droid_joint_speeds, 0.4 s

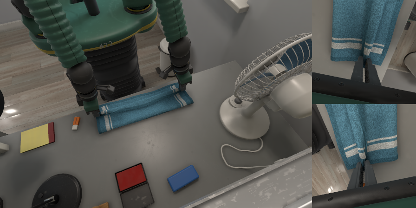R joints -27 38 -12 122 -6 24 115, 405 -143 35, -1 -18 -98, 100 -4 0, 7. L joints -10 39 -17 121 2 20 84, 428 269 35, 0 17 -99, -100 4 0, 7. Torso joints 628. Base. Camera 780 10 655, -45 16 -88, 37 93 -2

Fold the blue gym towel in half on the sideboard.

[0.00, 0.00, 0.00, 0.00, 0.00, 0.00, 0.00, 0.96, -0.01, 0.01, 0.00, -0.01, 0.00, 0.00, 0.01, 0.95, 0.000, 0.000, 0.000, 0.000]
